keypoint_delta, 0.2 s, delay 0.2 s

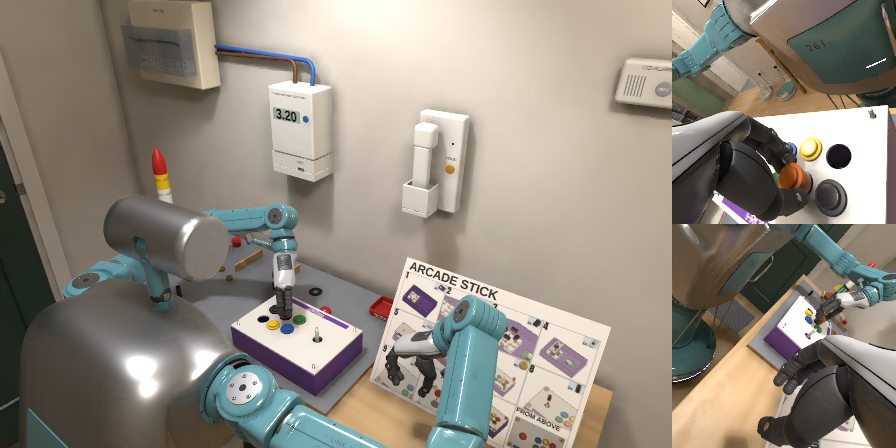R 134 699 677, 0 100 0, -77 0 64, 38, tips 16 20 124, 24 73 125, 7 73 125. L -136 734 967, 0 100 0, -19 0 98, 27, tips 15 -26 124, 24 -67 125, 7 -68 125. Base. Camera 842, 0 46 89, 100 1 0

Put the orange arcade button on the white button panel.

R500500500496500503503500497t500500500i500500500m500500500 L500511500504501485498501515t502487497i499508498m499505498
